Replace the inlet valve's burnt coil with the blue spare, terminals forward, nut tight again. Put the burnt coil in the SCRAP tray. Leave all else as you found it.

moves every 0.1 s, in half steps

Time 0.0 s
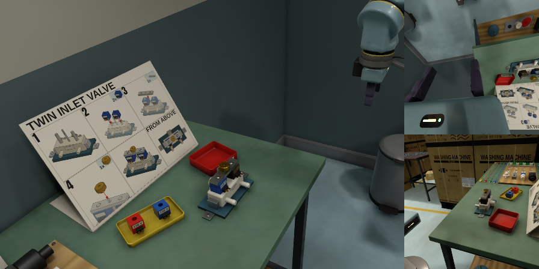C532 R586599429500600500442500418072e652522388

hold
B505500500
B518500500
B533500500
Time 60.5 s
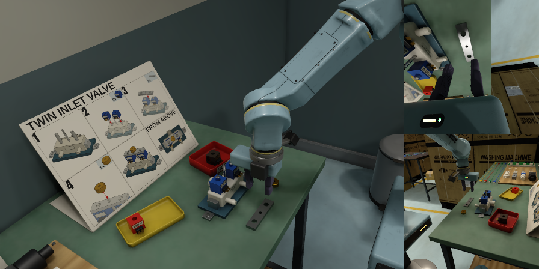C532 R519631393500600501582500443035e586533405

R505576493e461520492
R500554500
R500532500
R500514500
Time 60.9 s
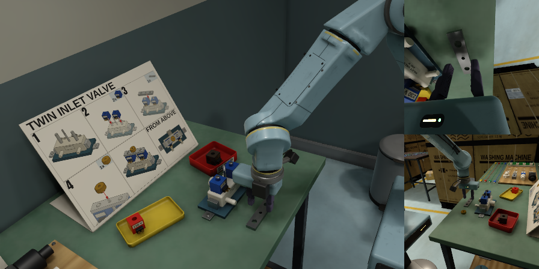C532 R519641393500600500582500443035e579536404

hold
hold
hold
R500508500
R498518502
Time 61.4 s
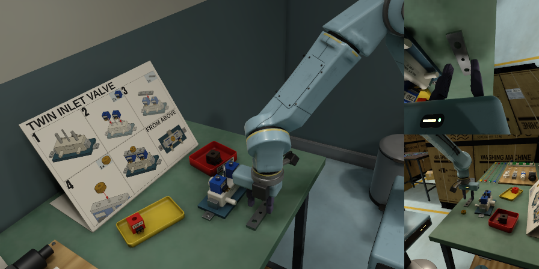C532 R519643393500600500582500443035e579537404

R497524503
R497524503
R496516501
R495510503
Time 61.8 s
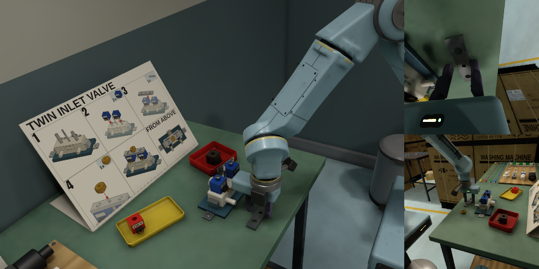C532 R519647393500600500582500443035e576539404

hold
hold
R500500500500502500480
hold
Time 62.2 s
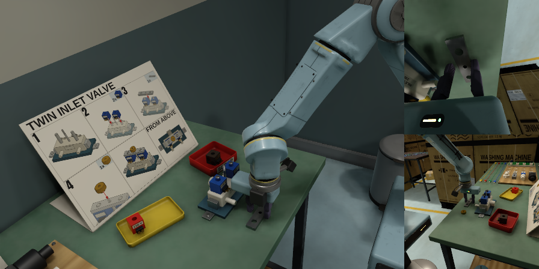C532 R518647394500600500582500443028e575539404

hold
hold
hold
hold
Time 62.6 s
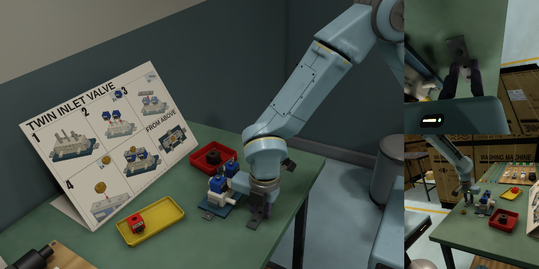C532 R518647394500600500582500443023e575539404

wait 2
R500492500
R500480500
R500460500
R500442500
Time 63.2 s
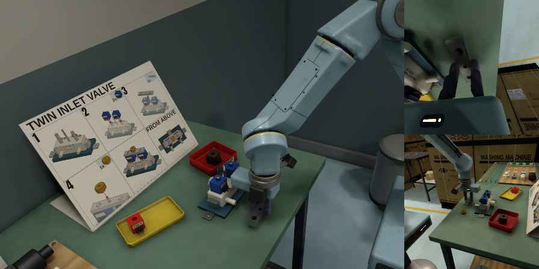C532 R518643393500600500582500443023e577537404

R497422503
R490412508
R475414524500498500500
R460426540
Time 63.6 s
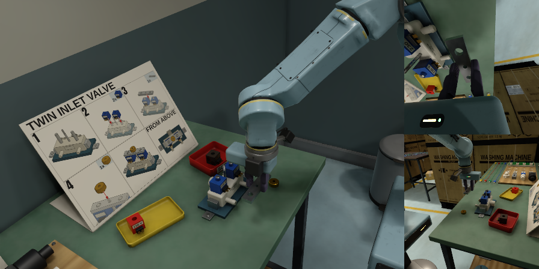C532 R516625396500600500582500443023e585533405

R447456555
R440482563
R443496558
R455500547
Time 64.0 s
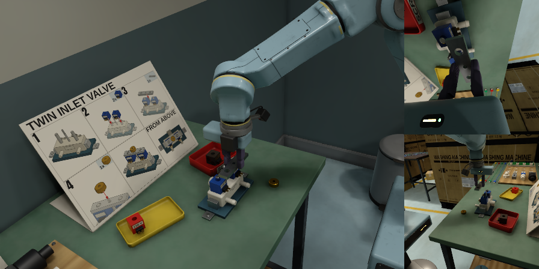C532 R504619408501600500582499443023e579537410

R470504531500498502500
R484506518
R493504508
hold
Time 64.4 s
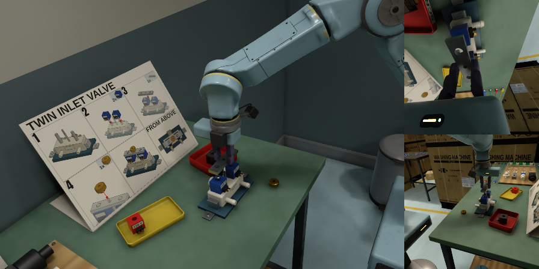C532 R500620413500600500583500444023e576539412

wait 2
R500500500
R500504500
R500508500
R502510500
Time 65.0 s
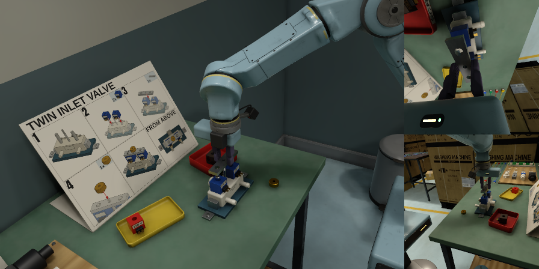C532 R500621413500600500583500444023e575539412

R502510500
R500510500
R500508500
R500510500
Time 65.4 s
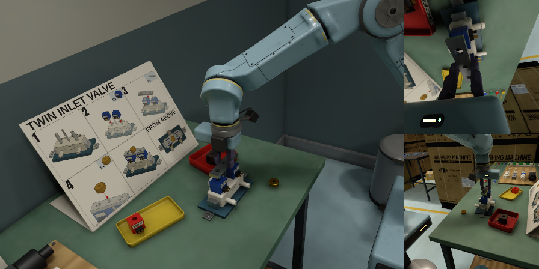C532 R500623413500600500583500444023e575540412

R500510500
R500510500
R500510500
R500510500
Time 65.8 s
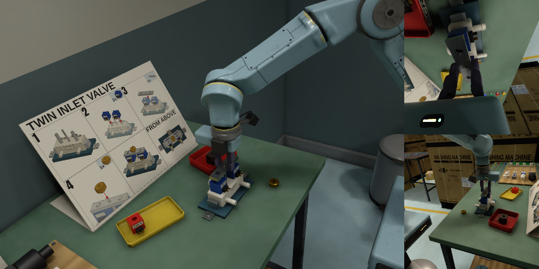C532 R500625413500600500583500444023e574540413

R500510500
R500508500
R502512500
R502510500
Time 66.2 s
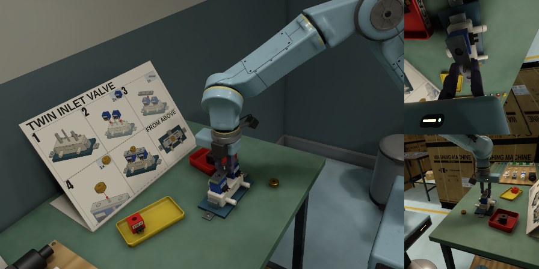C532 R500627413500600500583500444023e573541413

R502506500500500500512
hold
hold
hold
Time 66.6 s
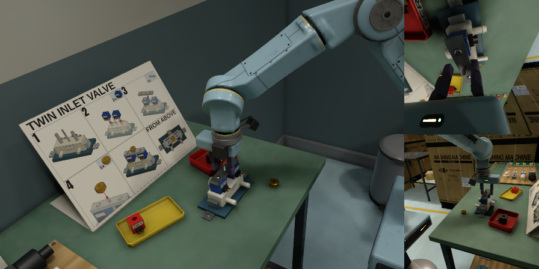C532 R500628413500600500583500444036e573541413

R500500500
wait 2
R503494497
R505484497
R510464498500494500500
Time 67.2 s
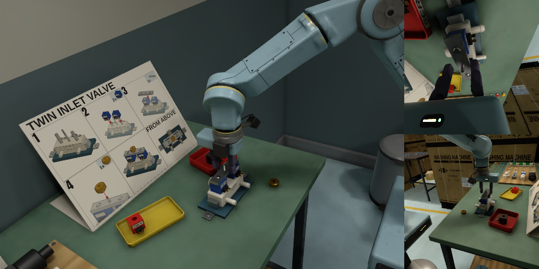C532 R501626413500600500583500444036e574540413

R515448503502482500500
R531446511502458500500
R547458516500436500500
R554474521500426500500
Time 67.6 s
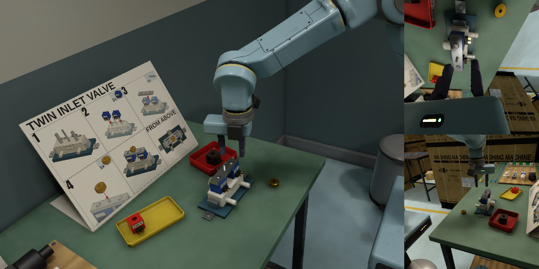C532 R509616415499600500597501477036e583535414

R556486520500424500500
R556496520500424498500
R556502522500424498500
R556512520500426500500
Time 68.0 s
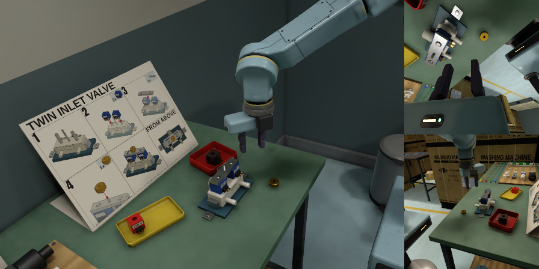C532 R519615419500600500596500527036e593531416

R553524519500428500500
R549550518500432500500
R542574515500442500500
R527584510500466500500e479512515
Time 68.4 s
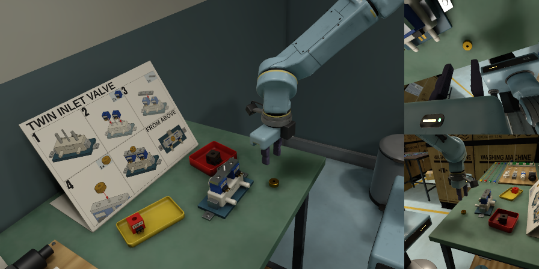C532 R531628423500600500569500572036e598529419

R511582504500486500500
R502562500
R500536500
R500516500500500500500
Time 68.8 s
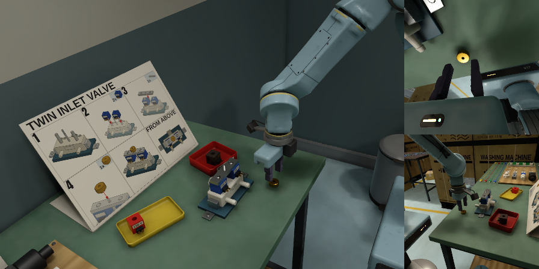C532 R531639423500600500567500574036e591533422

hold
hold
hold
R500510500
R500520500
